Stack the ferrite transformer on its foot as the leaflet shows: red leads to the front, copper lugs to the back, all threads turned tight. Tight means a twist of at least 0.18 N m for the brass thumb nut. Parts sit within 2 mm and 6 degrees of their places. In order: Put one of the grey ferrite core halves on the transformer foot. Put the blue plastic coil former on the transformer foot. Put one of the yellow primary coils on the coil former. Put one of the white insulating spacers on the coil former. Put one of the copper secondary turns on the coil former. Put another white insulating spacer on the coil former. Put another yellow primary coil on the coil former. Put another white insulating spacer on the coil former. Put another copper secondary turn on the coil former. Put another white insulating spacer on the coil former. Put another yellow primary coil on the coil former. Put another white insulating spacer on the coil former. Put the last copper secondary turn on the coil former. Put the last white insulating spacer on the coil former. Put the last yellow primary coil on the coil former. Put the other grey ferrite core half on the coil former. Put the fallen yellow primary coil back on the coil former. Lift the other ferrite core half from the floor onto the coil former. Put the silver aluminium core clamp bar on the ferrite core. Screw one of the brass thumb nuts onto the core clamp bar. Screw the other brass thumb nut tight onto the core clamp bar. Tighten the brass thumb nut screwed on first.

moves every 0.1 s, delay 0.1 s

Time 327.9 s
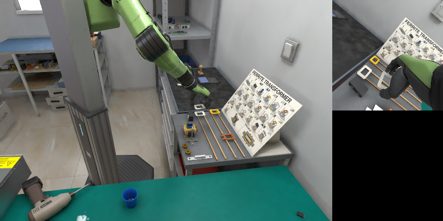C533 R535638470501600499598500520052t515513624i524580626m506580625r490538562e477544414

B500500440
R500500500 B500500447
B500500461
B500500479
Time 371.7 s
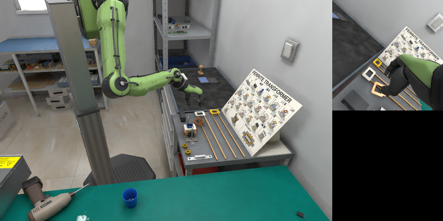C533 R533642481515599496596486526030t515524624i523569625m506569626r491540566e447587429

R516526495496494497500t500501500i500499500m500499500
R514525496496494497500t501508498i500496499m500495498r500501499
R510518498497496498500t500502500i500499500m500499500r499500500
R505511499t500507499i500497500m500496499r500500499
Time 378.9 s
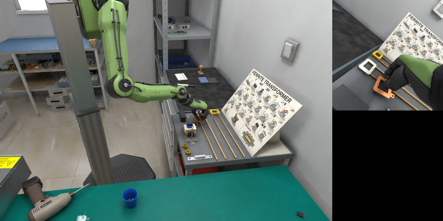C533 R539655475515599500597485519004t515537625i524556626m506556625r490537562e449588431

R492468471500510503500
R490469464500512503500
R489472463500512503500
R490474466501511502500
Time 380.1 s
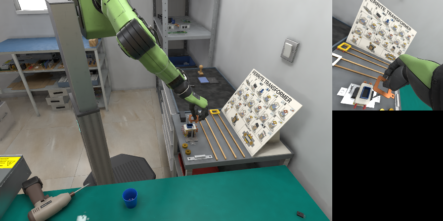C533 R530635442502600501599498487004t515537625i524556626m506556625r490537562e472537400

R498507499
hold
R501500501
hold
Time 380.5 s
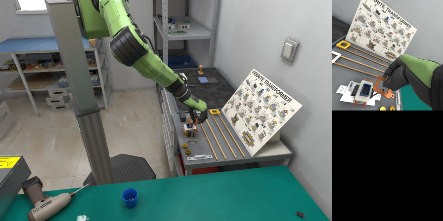C533 R529636441503600501599498487004t515537625i524556626m506556625r490537562e468541400

hold
B500500508
B500500522
B500500538
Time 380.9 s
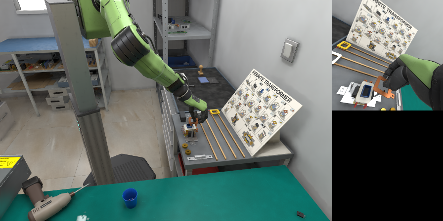C533 R531636445503600501599497490004t515537625i524556626m506556625r490537562e471541402

R501500502 B500500552
B500500562
R500499502500500500500 B500500568
B500500571
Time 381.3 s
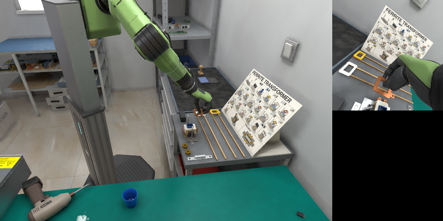C533 R539637464502600502600497505004t515537625i524556626m506556625r490537562e483541410

B500500570
B500500564
B500500555
B500500544
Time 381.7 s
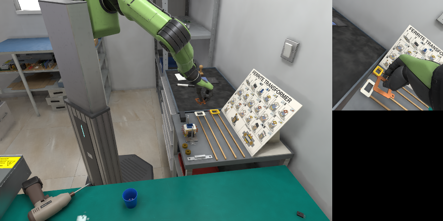C533 R544636495502600502596497526004t515537625i524556626m506556625r490537562e504541432

B500500530
R500500499 B500500513
R500500498
hold
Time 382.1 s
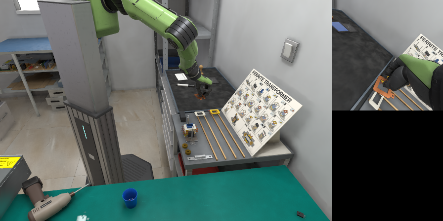C533 R545636502502600502595498532004t515537625i524556626m506556625r490537562e508540438

hold
hold
hold
R501504494500501500500
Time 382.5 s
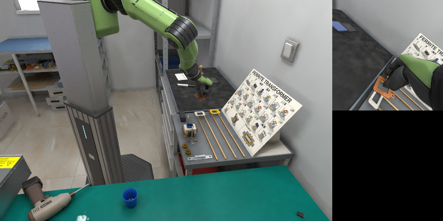C533 R545636502502600502595498532004t515537625i524556626m506556625r490537562e508540438

R502509487499503501500
R503515478499505501500
R504519471499507502500
R506524466499509502500
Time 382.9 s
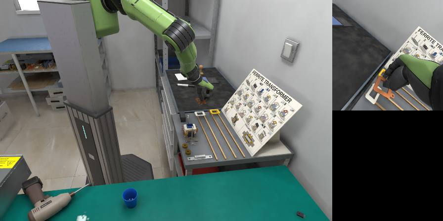C533 R546643493500600501597500525004t515537625i524556626m506556625r490537562e504543436

R506526464499510501500
R505526468500509501500
R505525474500507500500
R503520484500504500500
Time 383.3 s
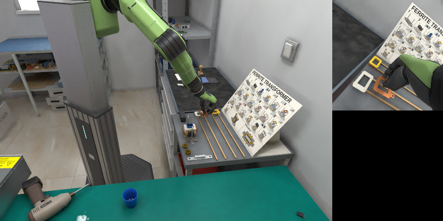C533 R548654479498600501599502512004t515537625i524556626m506556625r490537562e496552433

R501514494500502500500
R501508499
hold
hold
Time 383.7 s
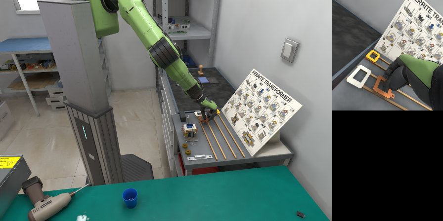C533 R549658477498600501599502510004t515537625i524556626m506556625r490537562e492557434

R500499501
hold
hold
R500499501
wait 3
R500503501501500500500
R500507502
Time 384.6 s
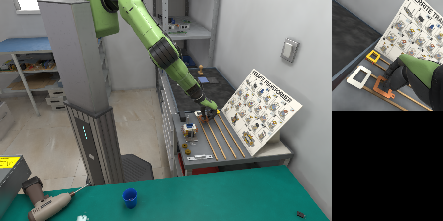C533 R549658478498600501599501510004t515537625i524556626m506556625r490537562e492557434

R500508501
R499506500
hold
hold
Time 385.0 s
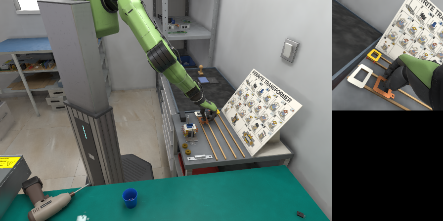C533 R549661478499600502599501510004t515537625i524556626m506556625r490537562e490561435

R500500500
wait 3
Rt501508497i499496498m500496498r500499501
Rt500499500i500499500m500499500r500500501
Rt500499500i500502500m500502500r500501500
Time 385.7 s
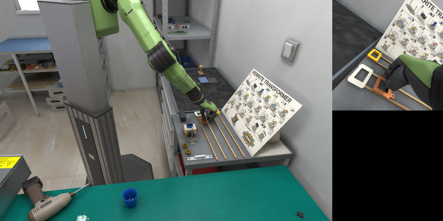C533 R549661478499600502599501510005t515536625i524556626m506556625r490537563e490561435

Rt500498500i500503500m500503500r500501499
Rt500497500i500504500m500504500
Rt500494500i500508500m500507500r500500501
Rt500496500i500506500m500505500r500501503
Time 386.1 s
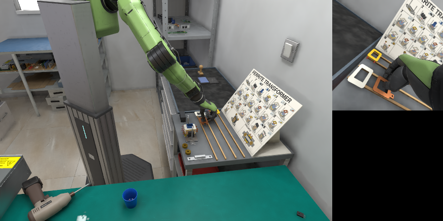C533 R549661478499600502599501510011t515534625i524559626m506559626r490538562e490561435

Rr500502503
Ri500500499
Rr500502501
R500496500500501500500r500501501
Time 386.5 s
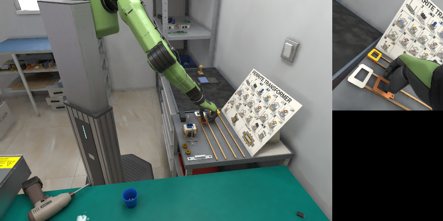C533 R549661478499600502599501510019t515530625i524564625m506564626r490539565e490561435

R500490500500503500500
R500488502500506500500
R499491504501511499500
R498495505501515499500
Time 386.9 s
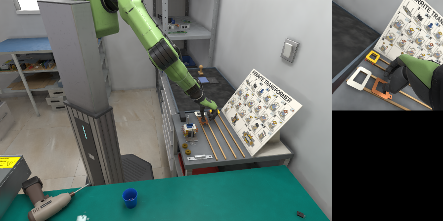C533 R549657479499600502600501504019t515530625i524564625m506564626r490540566e492558434

R498496506501516498500
R499497505501517498500
R499498506502517498500
R499499506502517498500
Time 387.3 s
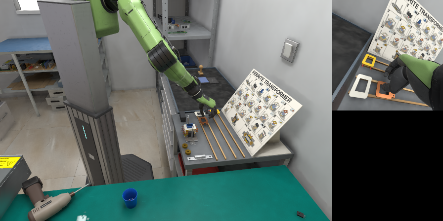C533 R549656480502600504598499482019t515530625i524564625m506564626r490540566e491561435

R499499506501516498500
R499499507501515499500
R499499507501512499500
R499499504500508499500
